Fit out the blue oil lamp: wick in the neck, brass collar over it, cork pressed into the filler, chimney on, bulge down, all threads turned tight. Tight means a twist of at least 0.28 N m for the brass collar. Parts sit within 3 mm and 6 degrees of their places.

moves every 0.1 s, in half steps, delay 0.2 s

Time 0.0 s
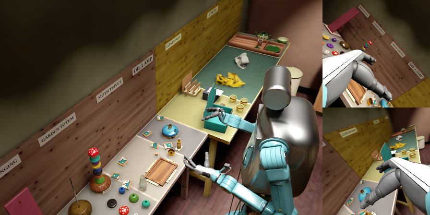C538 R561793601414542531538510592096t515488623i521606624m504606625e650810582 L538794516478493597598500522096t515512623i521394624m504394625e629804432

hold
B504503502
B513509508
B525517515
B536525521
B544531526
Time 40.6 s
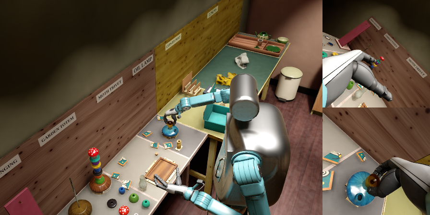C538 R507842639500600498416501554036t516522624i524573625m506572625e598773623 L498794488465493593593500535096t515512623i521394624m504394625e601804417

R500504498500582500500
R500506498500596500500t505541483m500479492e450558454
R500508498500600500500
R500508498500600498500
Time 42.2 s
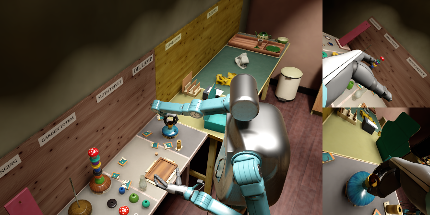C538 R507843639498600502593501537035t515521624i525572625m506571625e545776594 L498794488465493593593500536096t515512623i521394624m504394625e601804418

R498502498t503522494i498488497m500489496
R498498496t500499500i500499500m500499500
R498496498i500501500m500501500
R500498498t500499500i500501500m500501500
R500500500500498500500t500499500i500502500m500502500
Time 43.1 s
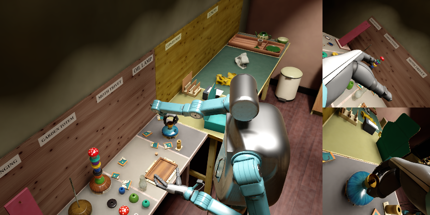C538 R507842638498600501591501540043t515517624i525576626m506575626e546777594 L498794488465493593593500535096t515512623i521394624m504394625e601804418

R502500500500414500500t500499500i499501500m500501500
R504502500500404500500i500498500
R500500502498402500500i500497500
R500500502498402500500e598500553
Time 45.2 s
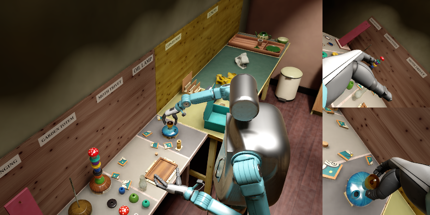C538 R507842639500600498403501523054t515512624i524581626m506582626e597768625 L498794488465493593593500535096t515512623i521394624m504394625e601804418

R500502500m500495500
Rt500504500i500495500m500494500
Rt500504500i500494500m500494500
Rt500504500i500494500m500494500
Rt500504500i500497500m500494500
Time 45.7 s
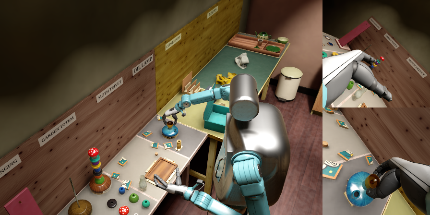C538 R507843639500600498403501523045t515516624i524576626m506576626e597768625 L498794488465493593593500535096t515512623i521394624m504394625e601804418

Rt500508499i500496499m500496498
Rt502525494i499488497m500489496
R500500500500504498500t504539486i498480494m499482492
R502502498500524498500t505542484i498478494m499480492
R502502498498550500500t505542483i497476492m499478491
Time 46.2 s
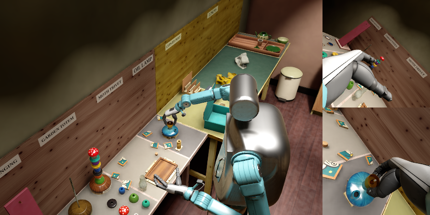C538 R507843639500600498403501523038t515519624i524572626m506572625e597768625 L498794488465493593593500535096t515512623i521394624m504394625e601804418

R500504496500578500500i497476493
R500504498500598500500
R502506498500610500500
R500506498500612500500
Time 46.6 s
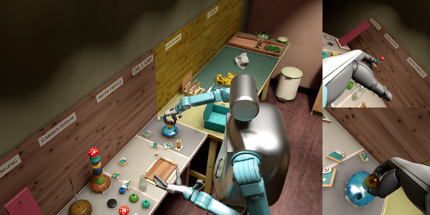C538 R507843639500600498415502553035t514521624i525572625m506571625e597773623 L498794488465493593593500535096t515512623i521394624m504394625e601804418

R500506496502614500500
R500506496500614498500t508542483m499479492e406544437
R500506496500614498500
R498506496500612498500
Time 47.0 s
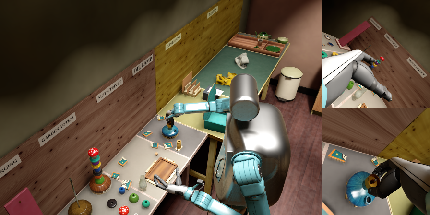C538 R507843639498600499479501598035t513520624i525571625m506570625e587787611 L498794487465493593593500536096t515512623i521394624m504394625e601804418

R498506494500596498500
R498506494500574498500t510543483
R498506494500542498500
R498504496498516500500
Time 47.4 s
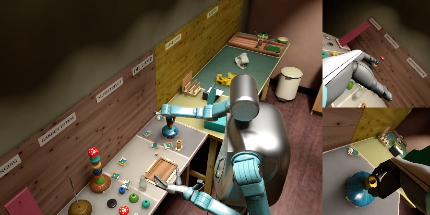C538 R507843639497600500553501585035t511521624i526571625m506571625e566790600 L498794487465493593593500536096t515512623i521394624m504394625e601804418

R498504496498504500500t515542483i494477492m499478491
hold
Rt517542483
R500506496498504500500
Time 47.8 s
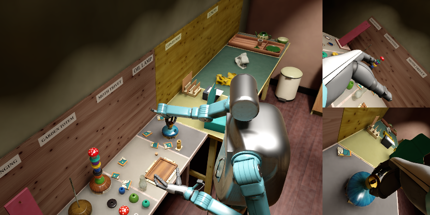C538 R507843639498600501567501574034t508522623i526570625m506571625e560788597 L498794488465493593593500536096t515512623i521394624m504394625e601804418

R500506496498508500500
R498504496498510500500
R498504496498512500500t518542482i496476492
R500506496498512500500
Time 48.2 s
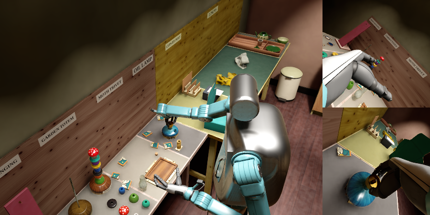C538 R507843639498600501568500573034t509521624i525571625m505571625e560788597 L498794488465493593593500535096t515512623i521394624m504394625e601804418

hold
R500504494
hold
hold
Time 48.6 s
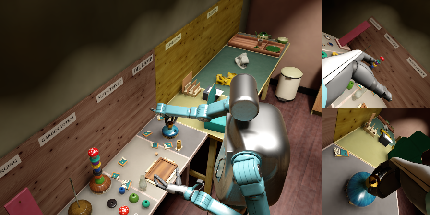C538 R507843639498600501572500570035t514521624i526571625m505571625e558787596 L498794488465493593593500535096t515512623i521394624m504394625e601804418

R500502494498498500500t508525494i497486497m500487496
R500502494498492500500t501502500i500499500m500499500
R500502496498494500500t500499500i500501500m500501500
Rt500499500i500501500m500501500
Rt500499500i499501500m500501500
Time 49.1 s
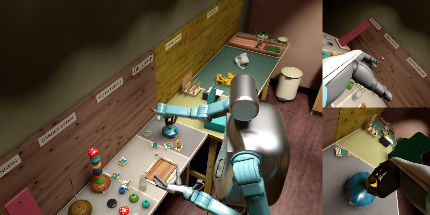C538 R507843639498600502569500572036t515520624i526571626m506572626e559787597 L498794488465493593593500535096t515512623i521394624m504394625e601804418

R498498496t500498500i499502500m500502500
R500482498498504500500t500493499i499507499m500507499
R498462496500506500500t501492500i499511499m500512499
R492446486500500500500i498510499m500509499
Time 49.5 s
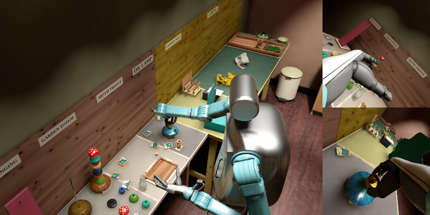C538 R507843639498600501569501572041t514518624i526575626m506575626e559787597 L498794488465493593593500535096t515512623i521394624m504394625e601804417

R483444467500490500500t501498500i499503500m501503500e493510480
R468462437500478500500m501498500e484532437
R457488407500466498500e481540417
R452514392500460496500i500498500e488532426
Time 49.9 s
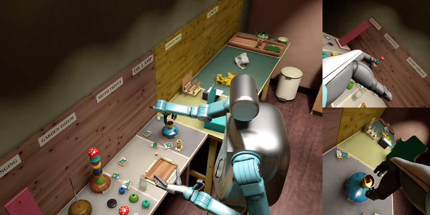C538 R505833635498600501568501573059t515511624i524585625m506585625e559788596 L498794488465493593593500536096t515512623i521394624m504394625e601804417

R448532392500458498500
R448544392500458500500
R450546394500458500500
R451544398500460498500
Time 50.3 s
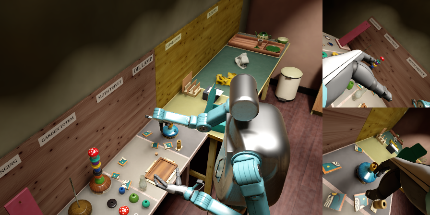C538 R496834615499600500547500588056t515512624i524582625m507582625e556794581 L498794488465493593593500536096t515512623i521394624m504394625e601804418

R457542407500462498500
R466532427498470500500
R476522451498480500500
R487510476
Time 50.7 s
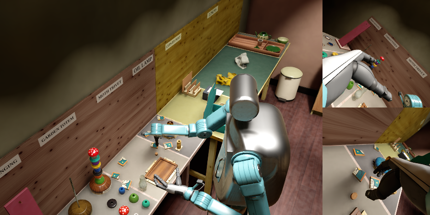C538 R486844593500600501519499598055t515512624i524582625m507582625e554796570 L498794488465493593593500536096t515512623i521394624m504394625e601804418

hold
R500500500500500502500
R500500500
hold
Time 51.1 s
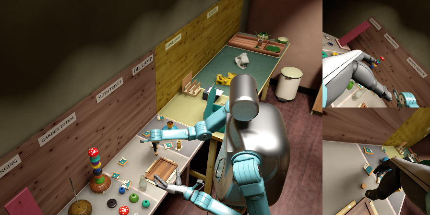C538 R483846587501600500510500599055t515512624i524582625m507582625e553796567 L498794488465493593593500536096t515512623i521394624m504394625e601804418

R500510500t500506500i500494500m500495500
R500528500t500511500i500489500m500489500
R500546500t500505500i499498500m500498500
R498560500t501518497i499492499m499492498
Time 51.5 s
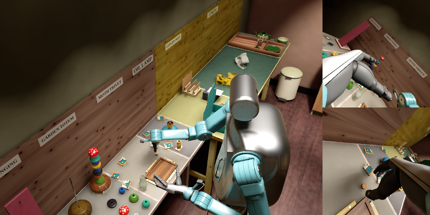C538 R482847587500600500510500599054t515512624i524581625m507582625e553796567 L498794488465493593593500535096t515512623i521394624m504394625e601804418

R498560502t500501500i500497500m500497500
R500548502t500501501
R500530500t499498501
Rt501517497i499492499m500492498
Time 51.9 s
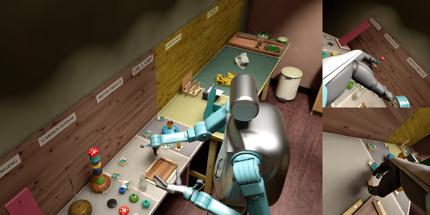C538 R482858587500600500510500599031t516526623i523572625m506573624e552795565 L498794488465493593593500536096t515512623i521394624m504394625e601804418

Rt500501500i500499500m500498500
R500500500t500507498i499496499m500496499
Rt499491502i500503501m500503502
Rt500498501i500499501m500499501
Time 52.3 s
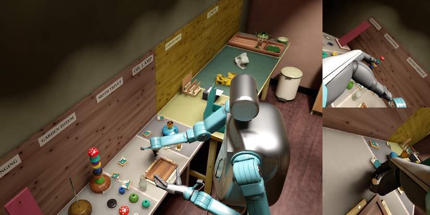C538 R482862587500600500510500599020t516532623i523567625m507568624e551794564 L498794488465493593593500536096t515512623i521394624m504394625e601804418

R500502500t500500502i501498501m500497501
R500504500i500495500m500495500
R500504500t500505500i500494500m500495500
Rt500506500i500494500m500494500
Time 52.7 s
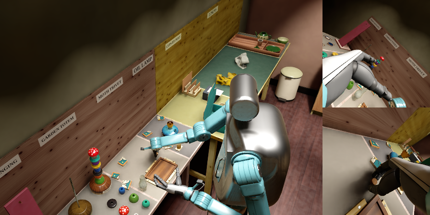C538 R482863587500600500510500599024t515528625i524567626m507567626e551794564 L498794488465493593593500535096t515512623i521394624m504394625e601804418

Rt500506500i500494500m500494500
Rt499500500i500494500m500499500
Rt500503499i500498499m500498499
Rt500509497i499497499m499496498
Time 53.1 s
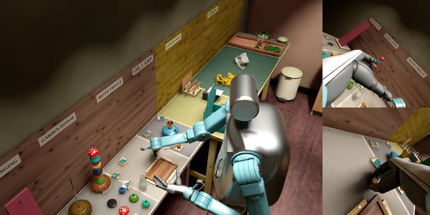C538 R482863587500600500510500599015t515532625i524561626m507562626e550794564 L498794488465493593593500535096t515512623i521394624m504394625e601804418

Rt502516495i499496498m499493497
R500496500t501513496
R500482500i499495498
R504468504
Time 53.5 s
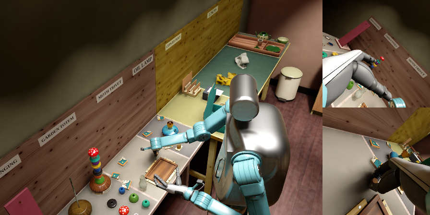C538 R482863587500600500510500599012t515533624i524560626m506562626e550794564 L498794488465493593593500535096t515512623i521394624m504394625e601804418

R517456523500502500500
R533450543500506500500e537520541
R544448562500508500500i499494498m500493497
R552450572500510500500t501513496m500492497
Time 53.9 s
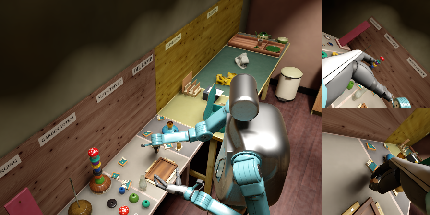C538 R485855590500600500511500599012t515533624i524560625m506562626e554796566 L498794487465493593594500535096t515512623i521394624m504394625e601804417

R556452574500510498500t501515495i499493498m500491496
R555452576500510498500t501516495
R555452576500510498500
R555450576500510500500
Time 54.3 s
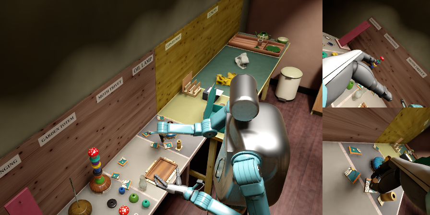C538 R495845604500600500518500598012t515534624i524559625m506562625e563800577 L498794488465493593594500535096t515512623i521394624m504394625e600804417

R555450576500510500500e538494551
R556456574500510500500e536490551
R552482570500510498500
R546510564500510498500
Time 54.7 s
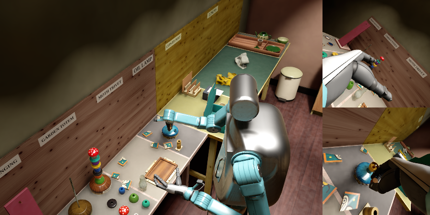C538 R507834620500600500525500597012t515534624i524559625m506562625e572800587 L498794488465493593594500535096t515512623i521394624m504394625e600804417

R534528547500508500500
R519532527500504500500
R508522510
hold
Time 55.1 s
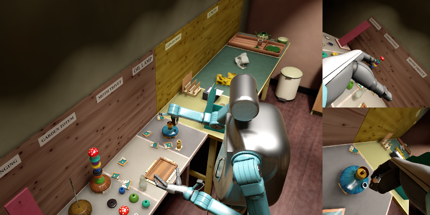C538 R516837632500600500531501595012t515534624i524559625m506562625e579799593 L498794488465493593594500535096t515512623i521394624m504394625e601804417

R500502500
hold
hold
R498516500
R498532500
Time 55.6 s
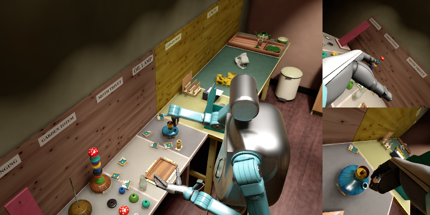C538 R516839633500600500531500595012t515534624i524559625m506562625e579800593 L498794488465493593593500535096t515512623i521394624m504394625e601804418

R498540498
R498538498
R498530498
R498522500
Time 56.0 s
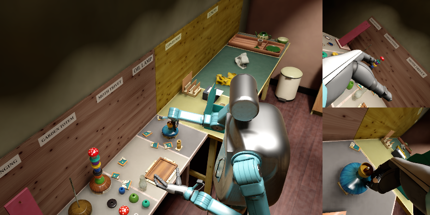C538 R516845633500600500531500595012t515534624i524559625m506562625e579800592 L498794488465493593593500535096t515512623i521394624m504394625e601804418

R500518500
R500516500
R500512500
hold
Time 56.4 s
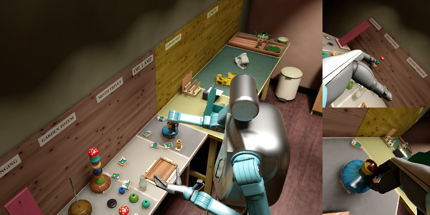C538 R516849633500600500531500595011t515534624i524559625m506561625e579801591 L498794488465493593593500535096t515512623i521394624m504394625e601804418

hold
R500506498t501512496i499495498m500494498
R500504498t500504499i500498500m500498500
Rt500499500i500501500m500501500
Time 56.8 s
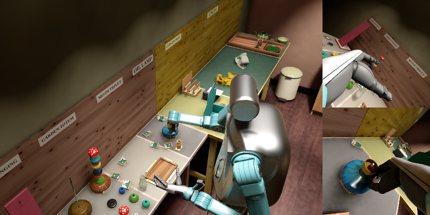C538 R516850633500600500531500595011t515533624i524559625m506561624e579801590 L498794487465493593593500535096t515512623i521394624m504394625e601804417

Rt500499500i500502500
Rt500499500i500502500m500502500
R498502498t500498500i500503500m500503501
R500492498t500494500i500507500m500507501
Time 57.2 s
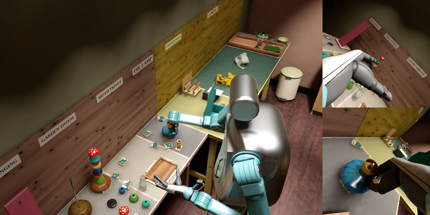C538 R516850633500600500531500595015t515531625i524560625m506562624e579801590 L498794487465493593593500535096t515512623i521394624m504394625e601804418

R500480500t500492500i500508500m500511501
R500470500t500495499
R500468498m500502500
R500478490
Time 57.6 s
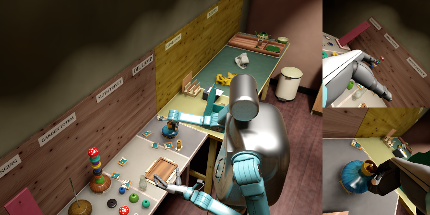C538 R516847633500600500531500595029t515525625i524567625m506570625e579801591 L498794488465493593593500535096t515512623i521394624m504394625e601804418

R503492480i499501500
R503500474e506504496
R503504474t500500501
R502514486
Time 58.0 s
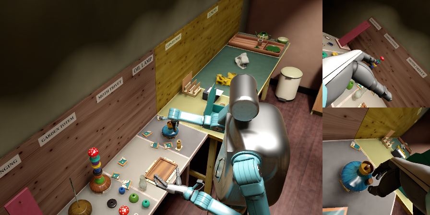C538 R516844630500600500531500595030t515524624i524570625m506570625e579801590 L498794488465493593593500535096t515512623i521394624m504394625e601804418

R500524494
R500528498
R500526500
R500532498i501501501
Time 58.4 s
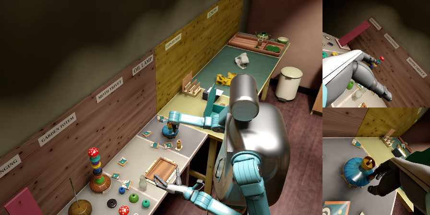C538 R516846627500600501531500595030t515524625i523569625m506570625e580802589 L498794488465493593593500535096t515512623i521394624m504394625e601804418

R500536496
R502536494
R500532494i502504502
R500518492
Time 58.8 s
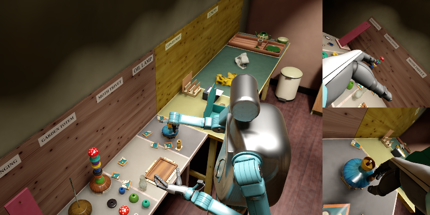C538 R516847628499600503532497595029t515524625i523567624m506570625e580802589 L498794487465493593594500535096t515512623i521394624m504394625e601804417

R500502492i502505503
R500490496i502505502
R500480502496500500500
R500482512i500500499
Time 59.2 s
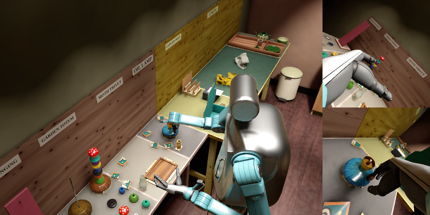C538 R516846627500600501531499595031t515524625i524570626m506570625e580802589 L498794488465493593593500535096t515512623i521394624m504394625e601804417

R497492520i499498499
R497500526
R497504526i499498500
R499514516
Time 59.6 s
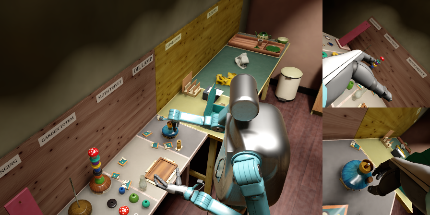C538 R516844630500600500531500595031t515524625i524571626m506570625e580801590 L498794488465493593593500536096t515512623i521394624m504394625e601804418

R500524506
R500526500
R500522500
R500514500
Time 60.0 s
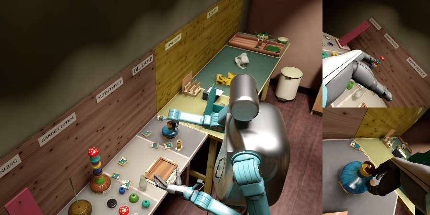C538 R516847633500600500532500595030t515524625i524569626m506570625e579801591 L498794488465493593593500535096t515512623i521394624m504394625e601804418

hold
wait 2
R500502500t500506500i500494500m500496501
R500504500
Rt500506499i500493499m500495500
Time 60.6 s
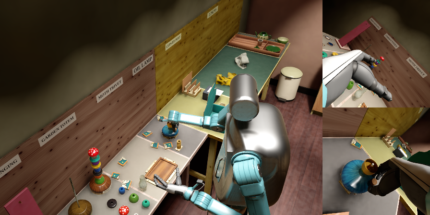C538 R516849633500600500532500595030t515524625i524569626m506570625e579801590 L498794488465493593593500535096t515512623i521394624m504394625e601804418

Rt500505500i500493500m500494500
Rt500504500i500494500m500494500
Rt500503500i500497500m500495500
Rt500501499i500497499m500499499
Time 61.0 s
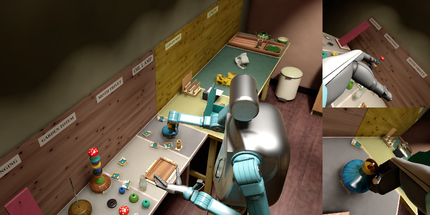C538 R516850633500600500531500595017t515531624i524562625m506565625e579801590 L498794488465493593593500535096t515512623i521394624m504394625e601804418

Rt501507498i499495498m500497498
Rt501513496i499492497m500494497
Rt501517495i498491497m500492497
R500496500
R500494500
R500490500t501515495
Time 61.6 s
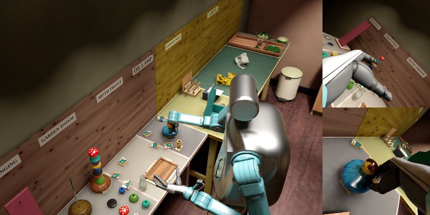C538 R516850633500600500531500595012t515533624i524559625m506562625e579801590 L498794488465493593593500535096t515512623i521394624m504394625e601804418

R500488500
hold
hold
hold
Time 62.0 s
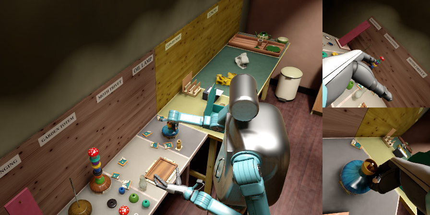C538 R515849633500600500531500595012t515534624i524559626m506562626e579801590 L498794488465493593593500535096t515512623i521394624m504394625e601804418

R502502498t501511497i499493498m500494497
R502508498t500504499i500498499m500498499
R502508498t500499500i500501500m500501500
Rt500499500m500501500
R500482500t500498500i499502500m500502500
